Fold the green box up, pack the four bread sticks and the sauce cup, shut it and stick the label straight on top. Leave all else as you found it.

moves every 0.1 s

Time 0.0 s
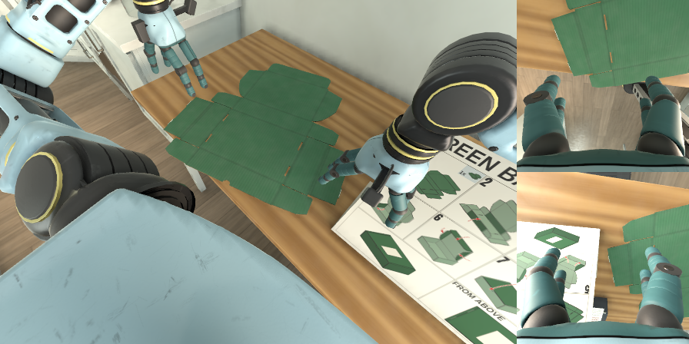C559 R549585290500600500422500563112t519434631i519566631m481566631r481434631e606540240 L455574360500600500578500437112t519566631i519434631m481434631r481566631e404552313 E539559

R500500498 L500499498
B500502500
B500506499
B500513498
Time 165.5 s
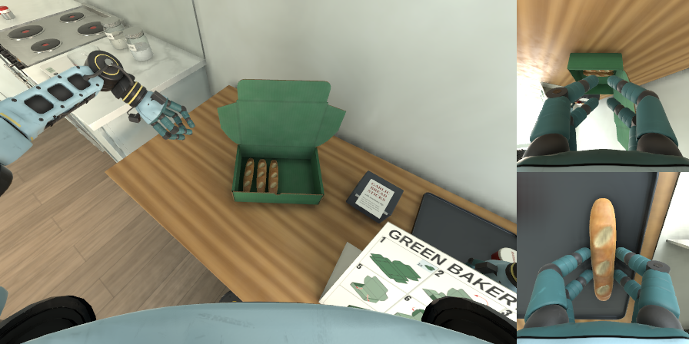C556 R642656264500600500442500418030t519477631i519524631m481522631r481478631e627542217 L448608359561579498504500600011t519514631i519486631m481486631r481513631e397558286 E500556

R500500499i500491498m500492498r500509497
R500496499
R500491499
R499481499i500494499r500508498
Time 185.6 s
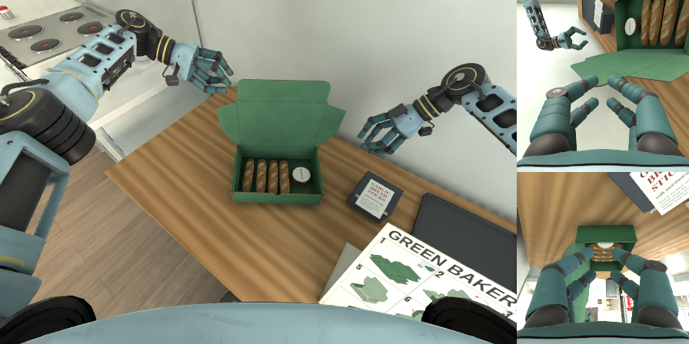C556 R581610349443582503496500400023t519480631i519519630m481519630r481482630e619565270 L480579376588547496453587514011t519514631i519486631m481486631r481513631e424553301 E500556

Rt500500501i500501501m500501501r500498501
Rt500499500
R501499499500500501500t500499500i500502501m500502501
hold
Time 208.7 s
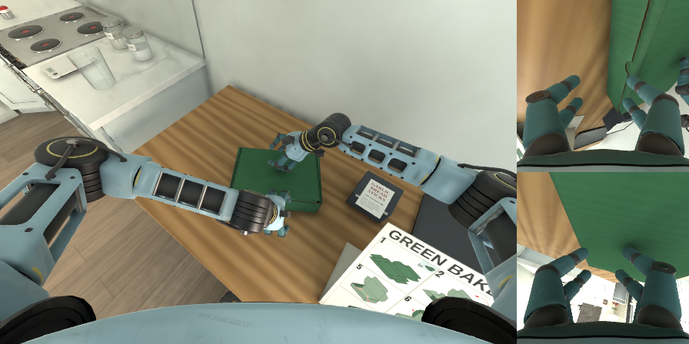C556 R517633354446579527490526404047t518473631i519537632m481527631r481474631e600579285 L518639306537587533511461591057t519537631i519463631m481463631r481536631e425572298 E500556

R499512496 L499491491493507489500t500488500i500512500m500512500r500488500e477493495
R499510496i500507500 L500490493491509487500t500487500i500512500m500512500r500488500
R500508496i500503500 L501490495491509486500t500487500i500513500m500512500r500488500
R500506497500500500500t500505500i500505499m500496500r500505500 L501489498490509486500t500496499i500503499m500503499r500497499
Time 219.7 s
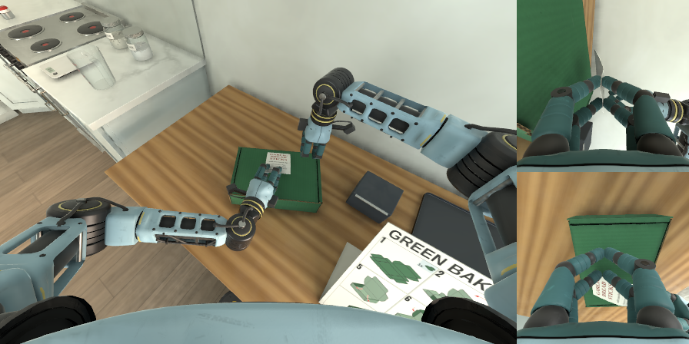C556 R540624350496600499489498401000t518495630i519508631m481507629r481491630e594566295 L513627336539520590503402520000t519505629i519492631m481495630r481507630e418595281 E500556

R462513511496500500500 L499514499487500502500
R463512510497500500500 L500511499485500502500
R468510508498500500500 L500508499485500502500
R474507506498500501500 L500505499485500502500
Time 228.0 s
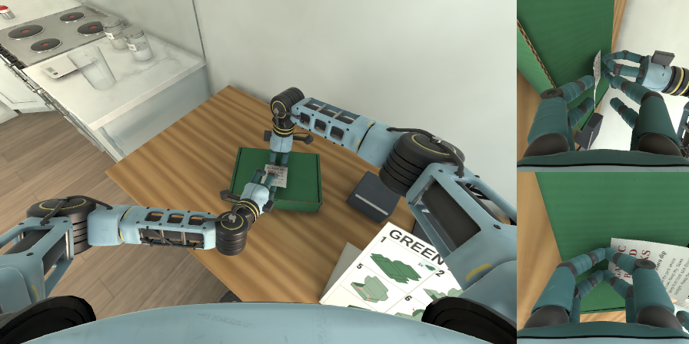C556 R518639354496600493489493401000t519498629i519507630m481505630r481495630e571572301 L509629328538542582506410543022t519519631i519481631m481480631r481519631e413593281 E500556

R501500499
R501496499
R502493502 L501499501
R502490504m500464472 L501499502
R502489506 L502499503
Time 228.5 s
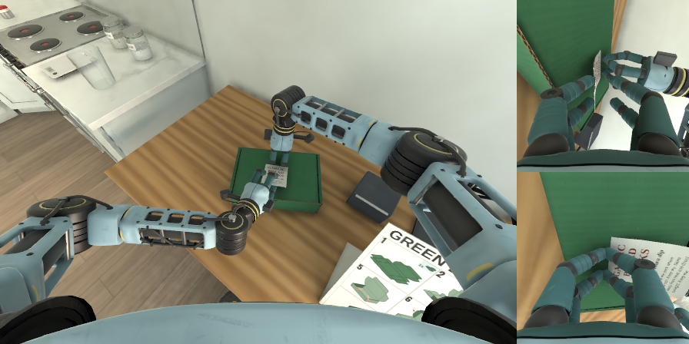C556 R519638354496600493489493401000t519498629i519508630m481505630r481495630e571571300 L509629328538542582506410543022t519519631i519481631m481480631r481519631e413593280 E500556

R501491508 L502500505
R501493509 L502500506
R501495508 L502499506
hold
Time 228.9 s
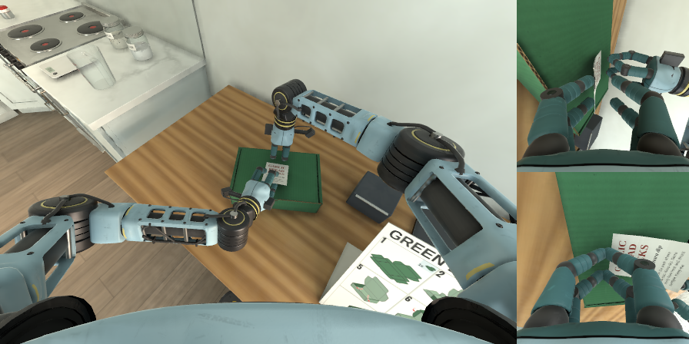C556 R519635357495600493489493401000t519498629i519508630m481505630r481495630e569570301 L510629330538542582506410543022t519519631i519481631m481480631r481519631e414592281 E500556

R501498502t500517490i500470480m500471479r500528481
Rt500511494i500479488m500479487r500519488
Rt500504498i500488494m500489494r500510495 Lm500500499
R500499499t500498501i500498499m500498499r500501500 L500500499
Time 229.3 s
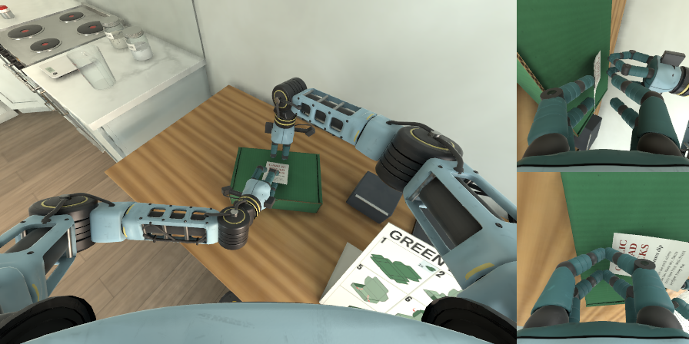C556 R519635358495600493489493401000t519497629i519508630m481505630r481494630e568570301 L510629330538542582506410543022t519519631i519481631m481480631r481519631e414592281 E500556

Rt500498500r500501499
Ri500498499m500498498r500501499
hold
hold
L500499498m500501501
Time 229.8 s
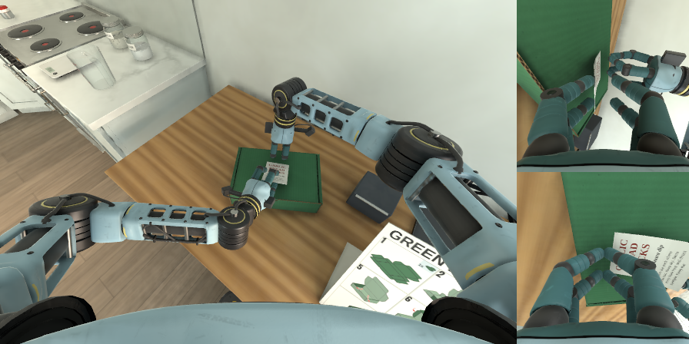C556 R519635358495600493489493401000t519495630i519508630m481506630r481493630e568570301 L510629330538542582506410543022t519519631i519481631m481480630r481519631e414592281 E500556

Rt500501500
Ri500497499m500497499
hold
Rt500502500 L500500499
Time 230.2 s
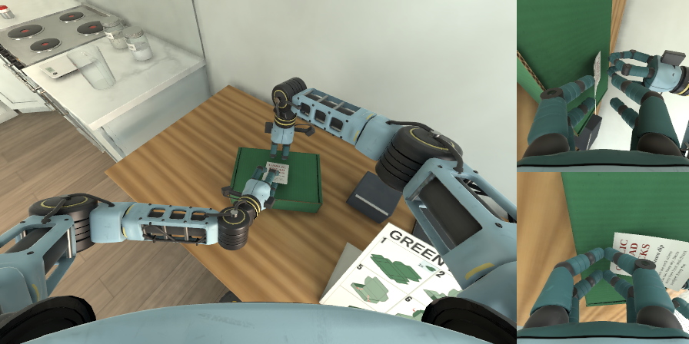C556 R519635358496600493489493401000t519495630i519508630m481506630r481493630e568570301 L510629330538542582506410543022t519519631i519481631m481481631r481519631e414592281 E500556

hold
hold
R504497498500487500500t500496502i500502501m500502501r500497501 L501500501500499500500m500499500e503497504
R507495497501475500500t500473507i500525506m500526507r500474507 L502499504500498500500
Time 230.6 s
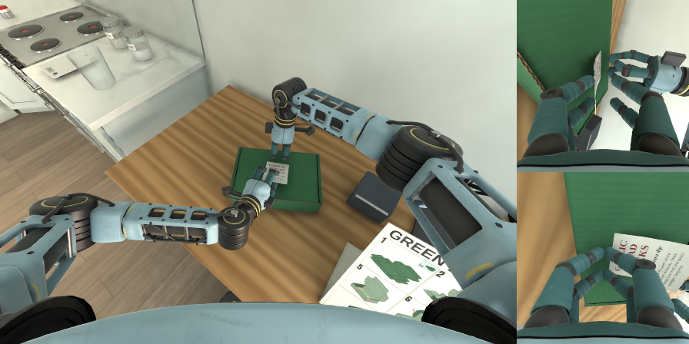C556 R519635358496600493495493400000t519493631i519510631m481507631r481491631e568570301 L510629330538542583506410543022t519519631i519481631m481481631r481519631e414592281 E500556

R510494496501465499500t500452505i500550503m500552504r500448504 L504499507500496500500
R511494495501461499500t500449499i500555499m500557499r500445499 L505500508500496500500
R511494494501459499500t500461494r500460495 L505500509500495500500
R511495493501459499500 L504500509499496500500m500500499
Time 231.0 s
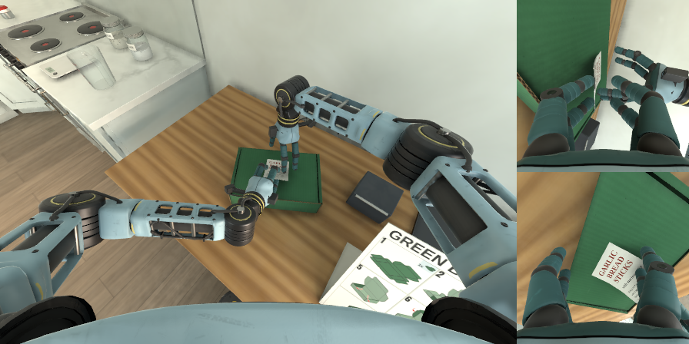C556 R523633357500600493536494407109t519437633i519563633m481563633r481437633e571568301 L512629333534542584504410544022t519519631i519481631m481480631r481519631e417592283 E500556

R510495493501459499500t500492497i500507497m500508497r500492497 L504502508498497500500
R510496492500459499500 L503504506496498501500
R510497492500459499500m500500499r500499499 L502506503495498501500
R510497491501459499500 L500508500494499501500
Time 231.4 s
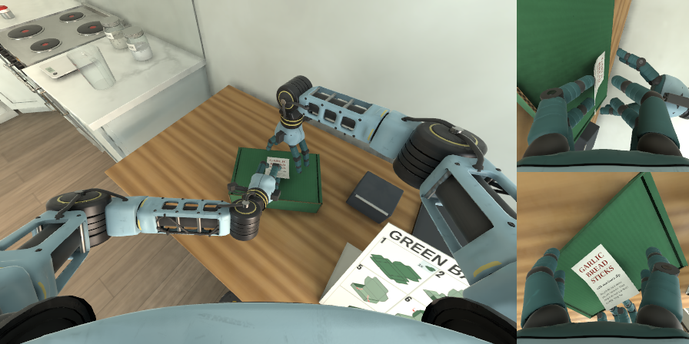C556 R526632354503600495573494432112t519433631i519567631m481567631r481433631e575567301 L512630335531546583503412547022t519519631i519481631m481480631r481519631e420593284 E500556

R510498490501459500500t500501500i500499500r500501500 L500508499493499501500
R509499489501459500500 L500508499494500501500
R509500489500460499500 L500507499495500501500m500500501
R509500490500462499500 L500505499
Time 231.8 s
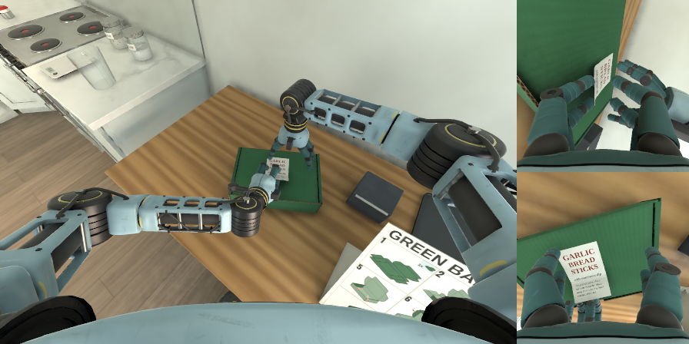C556 R529632352506600498595494470112t519434631i519566632m481566631r481434631e580566300 L512633335531552580504415553022t519519631i519481631m481480631r481519631e420593284 E500556

R506500492500472499500 L500503499498500500500
R504500495
R502500497500493500500
hold
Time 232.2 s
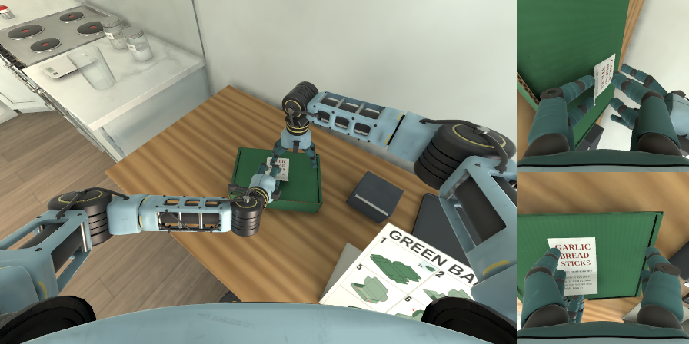C556 R530632350507600499599493489112t519434631i519566632m481566631r481434631e582566299 L512634335531553579504416554022t519519631i519481631m481480631r481519631e420593284 E500556

R500499499
hold
R499500498
R499505497
R499511495
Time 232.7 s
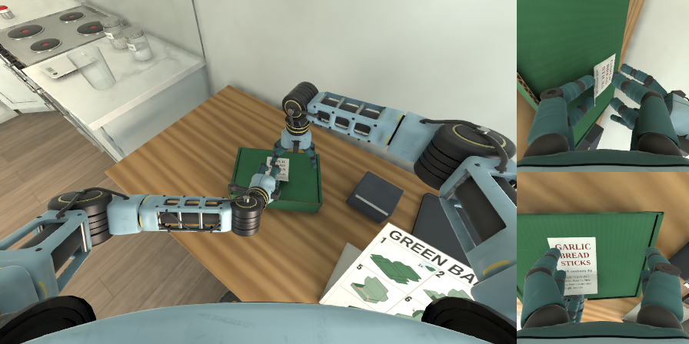C556 R530633350506600499599493489112t519434631i519566632m481566631r481434631e582566299 L512634335531553579504416554022t519519631i519481631m481480631r481519631e420593284 E500556

R500514494
R500515495 Lm500500499
R500513496
R500511498
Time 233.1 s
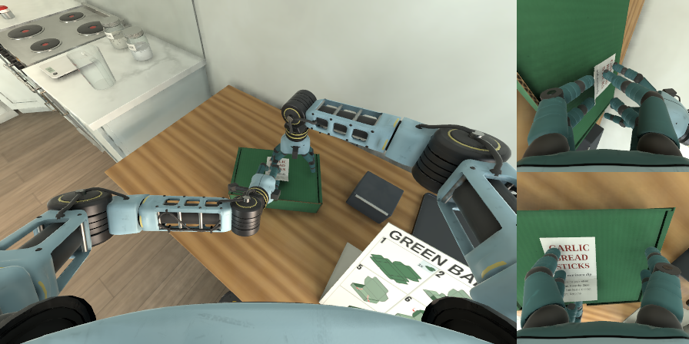C556 R530637349506600499599493489112t519434631i519566632m481566631r481434631e582568299 L512634335531553579504416554022t519519631i519481631m481480631r481519631e420593284 E500556

R500509498
R500508498
Lm500501500
hold
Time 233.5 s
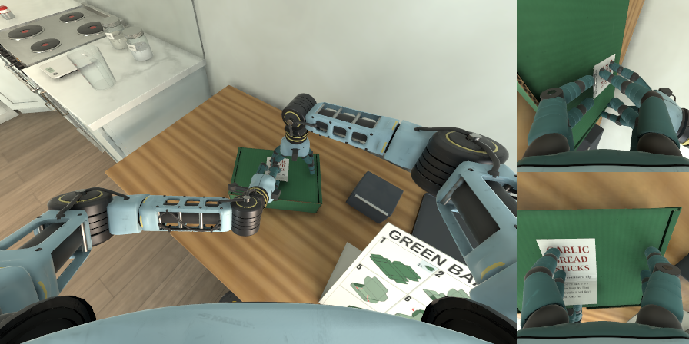C556 R530639349505600499599495489112t519434631i519566632m481566631r481434631e582569299 L512634336530553579504416554022t519519631i519481631m481479631r481519631e420593285 E500556

R500505499 Lm500502500
hold
Rt500500501 Lm500502500
hold
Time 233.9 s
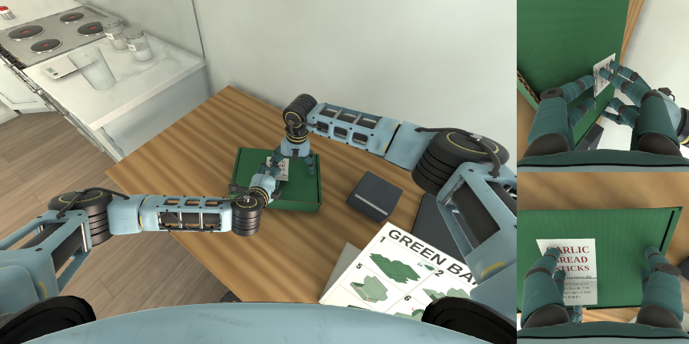C556 R530639350504600500599496489112t519434631i519566632m481566631r481433631e583569299 L512634336531553579504416554022t519519631i519481631m481480631r481519631e420593285 E500556

Rr500501500 L499500500497500500500
L499500499495500501500m500499500
Rt500501500 L499500499493500501500m500499500
L499500498493500501500
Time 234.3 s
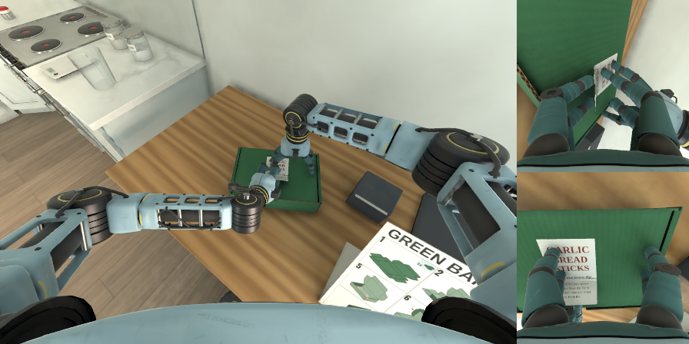C556 R530639350504600500599496489112t519433631i519566632m481566631r481434631e583569299 L512634336530556577505418557022t519519631i519481631m481480631r481519631e420592286 E500556

Rt500501500r500501501 L499500498492500501500
L499500497492500501500
L499501497492500501500
L499501496492500501500
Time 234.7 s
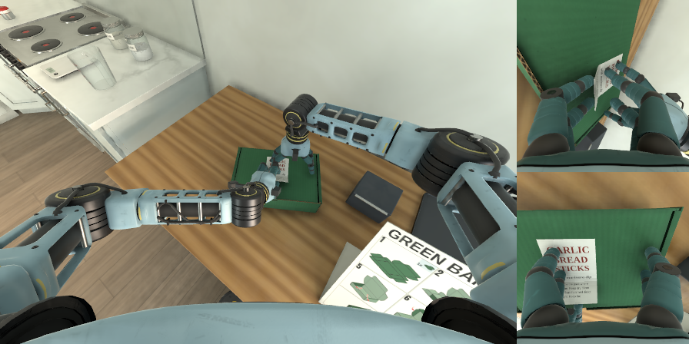C556 R530639350504600500599496489112t519433631i519566632m481566631r481434631e583569299 L512634335530563572505424564022t519519631i519481631m481480631r481519631e420591286 E500556

hold
Rt500502500
hold
Rt500502501
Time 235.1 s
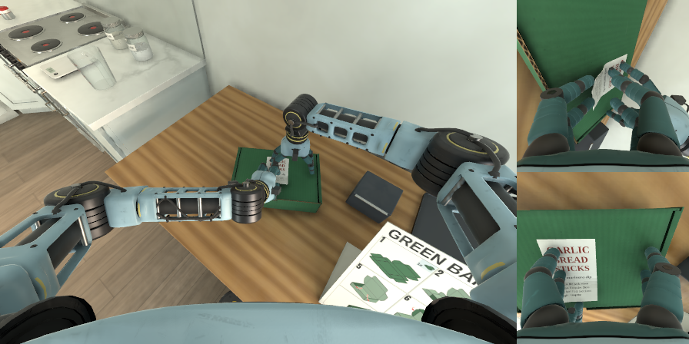C556 R530639350504600500599496489112t519434630i519566632m481566631r481434631e583569299 L512635334529566569506427568022t519519631i519481631m481480631r481519631e420590287 E500556

Rr500502500
hold
hold
hold
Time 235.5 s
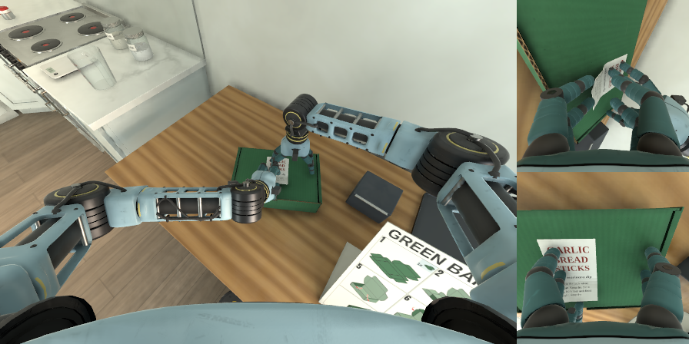C556 R530639350504600500599496489112t519434631i519566632m481566631r481434631e583569299 L512635334529566569506427568022t519519631i519481631m481480631r481519631e420590287 E500556

Rr500501501 L499500501
hold
hold
hold
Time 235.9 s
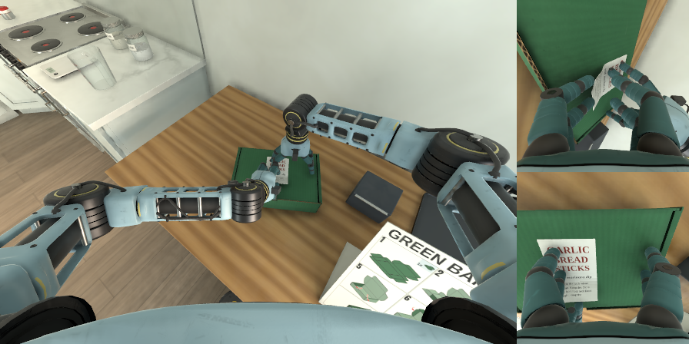C556 R530639350504600500599496489112t519434631i519566632m481566631r481434631e583569299 L512635334529566569506427568022t519519631i519481631m481480631r481519631e420590287 E500556

L499500499
L499500497
L499500496
L499499495
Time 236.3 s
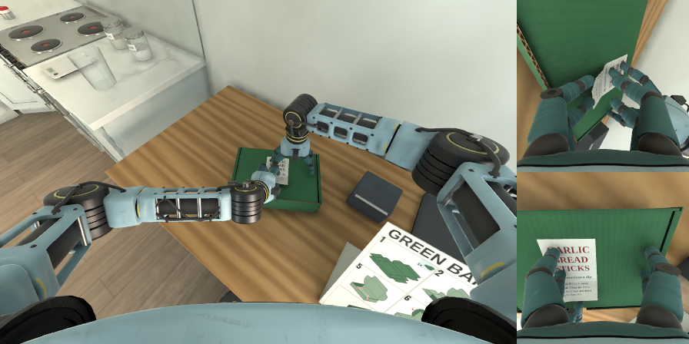C556 R530639350504600500599496489112t519434631i519566632m481566631r481434631e583569299 L512635333529566569506427568022t519519631i519481631m481480631r481519631e420590287 E500556

L499499494
L499498493
Rt500502501 L498498492
L498497491
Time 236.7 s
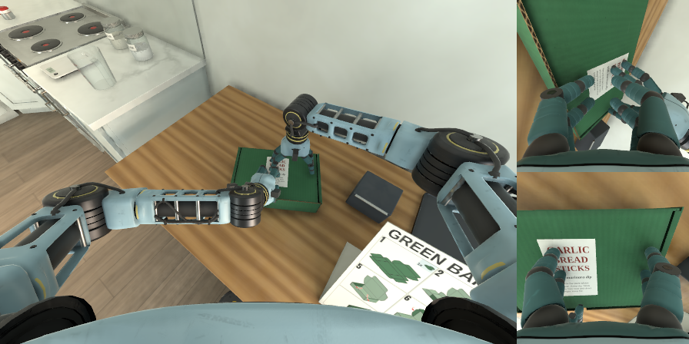C556 R530639350504600500599496489112t519434631i519566632m481566631r481434631e583569299 L512634331529566569506427568022t519519631i519481631m481480631r481519631e420591286 E500556

L498496490
L498495490
hold
hold
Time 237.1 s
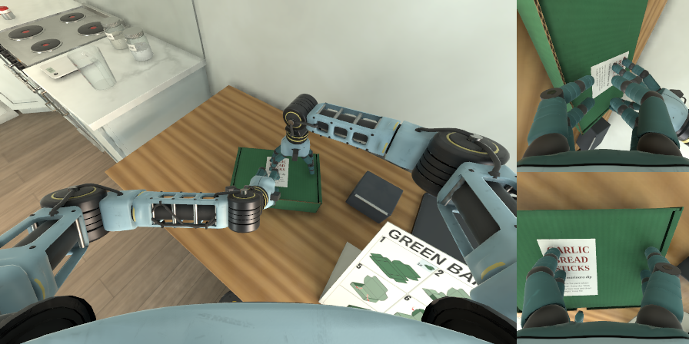C556 R530639350504600500599496489112t519434631i519566632m481566631r481434631e583569299 L511633329529566569506427568022t519519631i519481631m481480631r481519631e419591286 E500556

hold
hold
R499498498499500495500 L493490498501503499500
R500493498499500494500 L485480498502506499500t500506500i500494500m500495500r500506500
R507493497499500494500 L472473503504509498500t500515500i500485500m500486500r500515500
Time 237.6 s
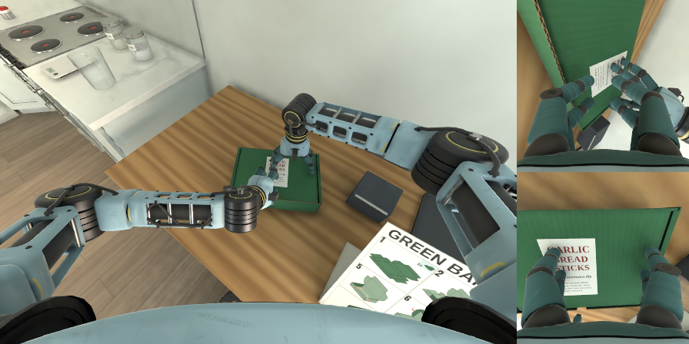C556 R530638349506600500599494489112t519434631i519566632m481566631r481434631e582568299 L509631328531566569507426567024t519520631i519480631m481479631r481520631e416589285 E500556

R514496496 L461471508506511498500
R515503496r500500499 L453475513506511498500
R511508497 L450479517506512498500
R505509498 L448483520506512498500
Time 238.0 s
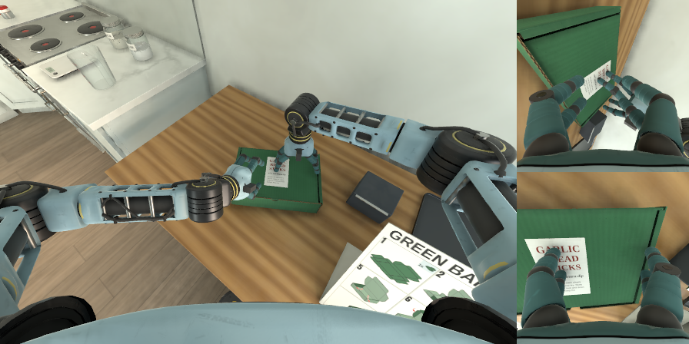C556 R534638349509600499599491489112t519433631i519566632m481566631r481434631e584568298 L497622331541561568513422561051t519534631i519467631m481467631r481533631e400580280 E500556

R503507498 L447485522506512498500
R502501499r500501501 L446486524506512499500
R503496499 L448487523505511499500
R512495498 L454488521505510498500
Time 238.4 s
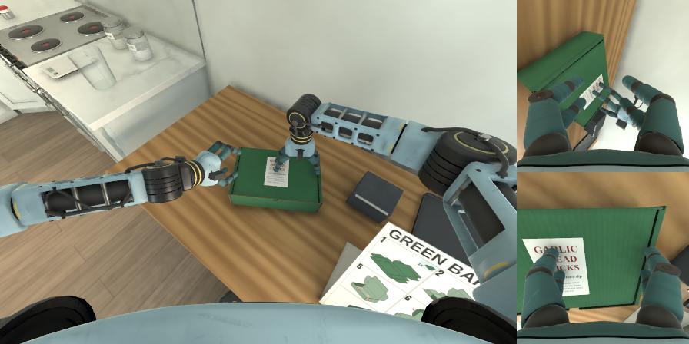C556 R534638349508600499599492489112t519432631i519566632m481566631r481433630e585568298 L480618339550556566520419555051t519534631i519466631m481466631r481534631e387568269 E500556

R521497496t500504501 L462489516504508498500
R521503496t500503501 L475492510
R514508497
R507509498 L496498501501501500500
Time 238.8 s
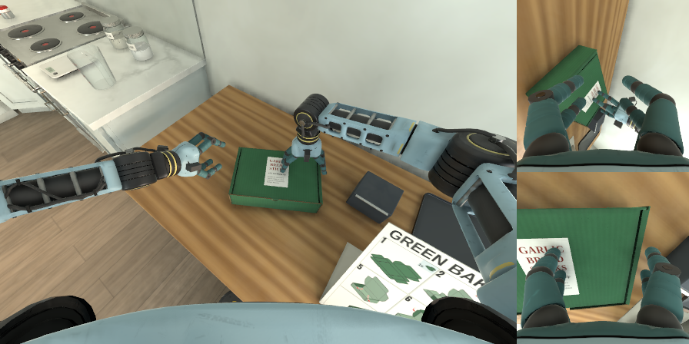C556 R539638348509600499599491489112t519434631i519566631m481566631r481434631e589567297 L471615343556553564522416550051t519534631i519466631m481466631r481534631e382562263 E500556

R504507499
R503501499
R502496496
R500495481t500505502
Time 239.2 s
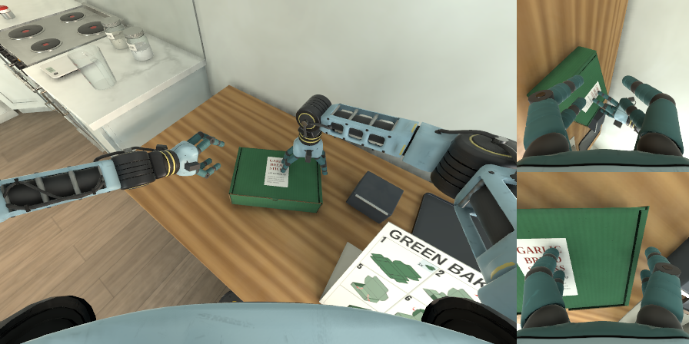C556 R540638348508600499599492489112t519433631i519566632m481566631r481432630e590568296 L470616343556553564523416550051t519534631i519466631m481466631r481534631e382562263 E500556

R497497466r500503501
R497503466r500501500 L501498498
R498508477
R499509489t499500500
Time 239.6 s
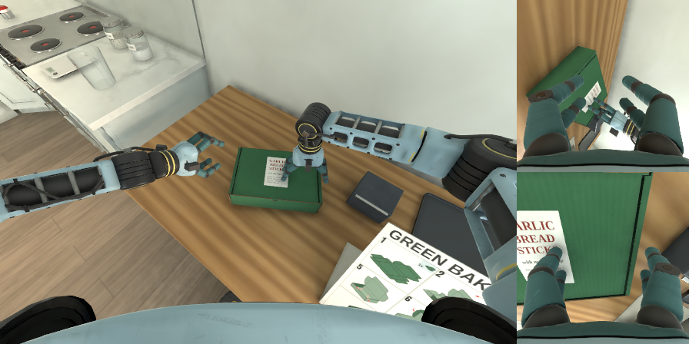C556 R539638339509600500599491489112t519436632i519566631m481566631r481434631e594568294 L470615343556553564523416550051t519534631i519466631m481466631r481534631e382562263 E500556

R500507495t499500500
R500501497t498500500
R498496498t498500500
R489495499t498500500
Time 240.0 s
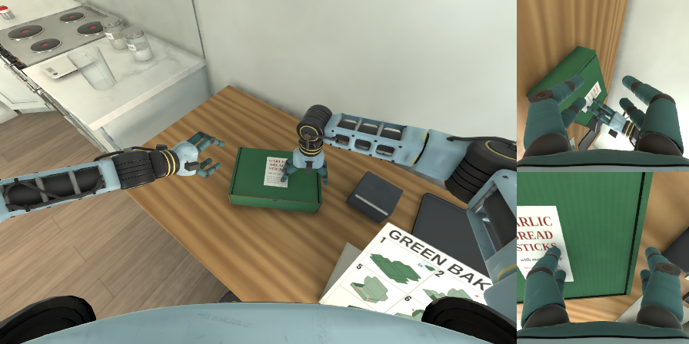C556 R539638338508600500599492488112t519435631i519566631m481566631r481434631e595568294 L470615343556553564523416550051t519534631i519466631m481466631r481534631e382562263 E500556

R480496501r500500501
R480502501t499499500
R487508501t500499499
R495509500t501499500
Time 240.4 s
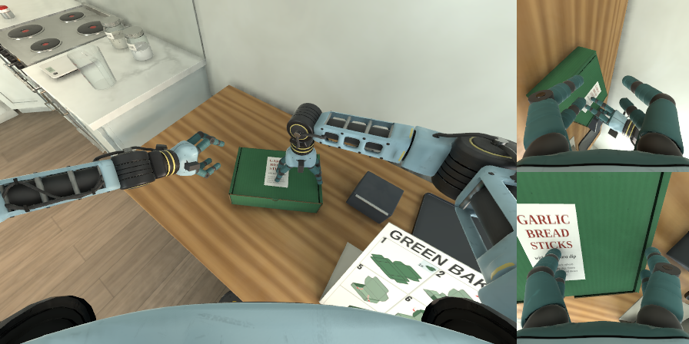C556 R534638339510600499599490489112t517435632i519566631m481566631r481434631e590568296 L470615343556553564523416550051t519534631i519466631m481466631r481534631e382562263 E500556

R499507499
R500501499t501498499r500499499
R498496500499500498500t501498499
R488495501
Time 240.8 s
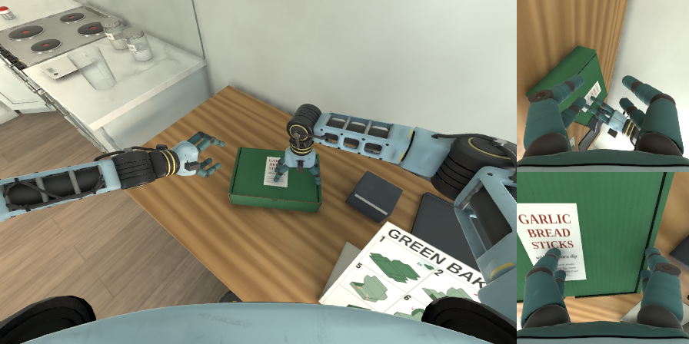C556 R533638339508600499599492489112t518435631i519566631m481566631r481434631e590568296 L470615343556553564523416550051t519534631i519466631m481466631r481534631e382562264 E500556

R479496502
R481502501
R488508500
R496509499
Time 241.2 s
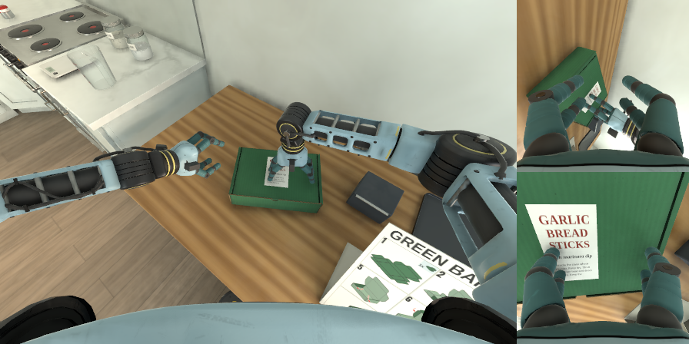C556 R528638340510600499599490489112t519434631i519566631m481566631r481434631e585569298 L470615343556553564523416550051t519534631i519466631m481466631r481534631e382562263 E500556

R500506499t499500500
R500498499
R501486499
R504470500499500499500
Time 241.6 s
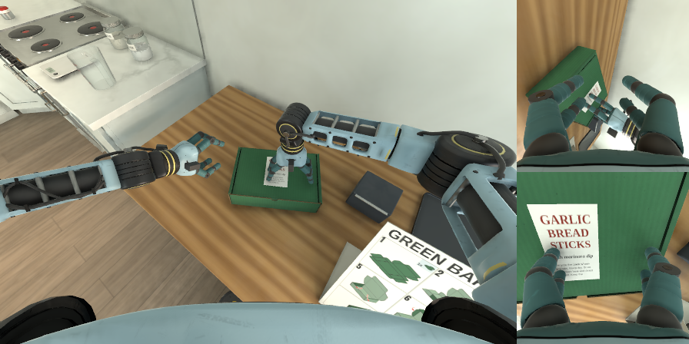C556 R528638340509600499599491488112t518434631i519566631m481566631r481434631e585569298 L470615343556553564523416550051t519534631i519466631m481466631r481534631e382562263 E500556

R510454500500500501500
R517445500500500503500
R522443501500500504500
R522449502500500505500
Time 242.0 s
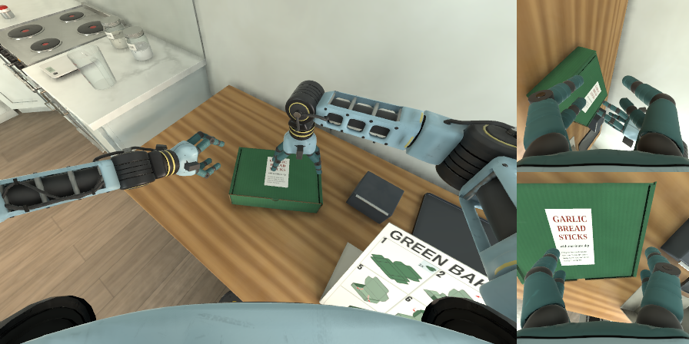C556 R532623340507600499599493488112t518434631i519566631m481566631r481434631e591562297 L470615343556553564523416550051t519534631i519466631m481466631r481534631e382562263 E500556

R520458502500500504500
R513473501
R507485500
hold
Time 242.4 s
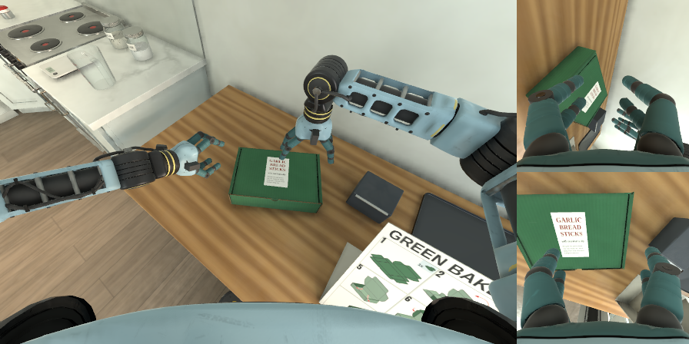C556 R536612341503600499599497488112t518434631i519566631m481566631r481434631e596558295 L470615343556553564523416550051t519534631i519466631m481466631r481534631e382562263 E500556

hold
hold
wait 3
L502499498
L502499497
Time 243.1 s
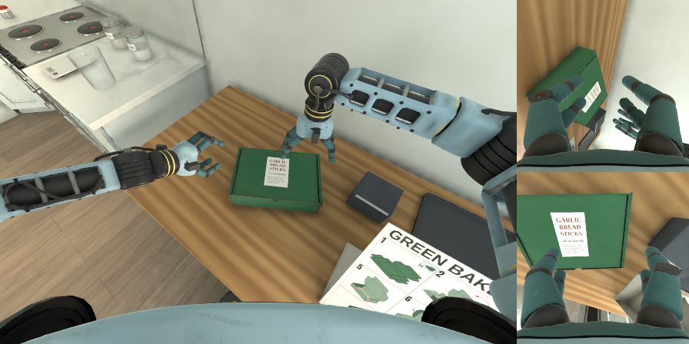C556 R536612341503600499599497488112t518434631i519566631m481566631r481434631e596558295 L470615343556553564523416550051t519534631i519466631m481466631r481534631e382562263 E500556

hold
hold
hold
hold
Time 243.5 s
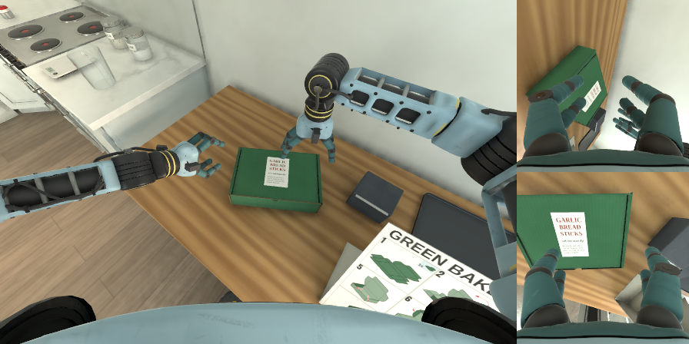C556 R536612341503600499599497488112t518434631i519566631m481566631r481434631e596558295 L471615343556553564523416550051t519534631i519466631m481466631r481534631e382562263 E500556

hold
hold
hold
hold
